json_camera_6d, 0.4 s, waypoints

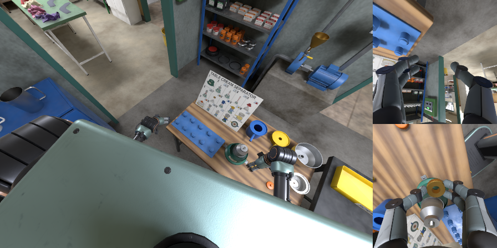R 390 237 719, -2 46 89, -90 39 -22, 29, tips 0 -23 144, 12 24 146, -12 23 146. L -175 -38 880, 7 -17 98, -99 -10 5, 63, tips 0 41 146, 12 -39 147, -12 -39 147. Base. Camera 904, 0 -45 -89
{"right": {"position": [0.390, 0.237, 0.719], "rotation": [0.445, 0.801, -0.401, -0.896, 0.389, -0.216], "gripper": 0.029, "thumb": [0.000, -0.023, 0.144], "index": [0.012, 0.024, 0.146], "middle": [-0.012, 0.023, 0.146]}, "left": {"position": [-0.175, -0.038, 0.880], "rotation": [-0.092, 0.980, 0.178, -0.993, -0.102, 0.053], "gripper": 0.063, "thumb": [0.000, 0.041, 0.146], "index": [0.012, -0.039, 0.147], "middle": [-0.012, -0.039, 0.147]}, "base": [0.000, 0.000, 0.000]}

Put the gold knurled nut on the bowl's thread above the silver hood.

{"right": {"position": [0.362, 0.142, 0.718], "rotation": [0.760, 0.582, -0.290, -0.650, 0.669, -0.360], "gripper": 0.014, "thumb": [0.000, -0.006, 0.138], "index": [0.012, 0.009, 0.142], "middle": [-0.012, 0.010, 0.143]}, "left": {"position": [-0.176, -0.038, 0.880], "rotation": [-0.091, 0.980, 0.178, -0.993, -0.102, 0.054], "gripper": 0.063, "thumb": [0.000, 0.041, 0.146], "index": [0.012, -0.040, 0.147], "middle": [-0.012, -0.040, 0.147]}, "base": [0.000, 0.000, 0.000]}
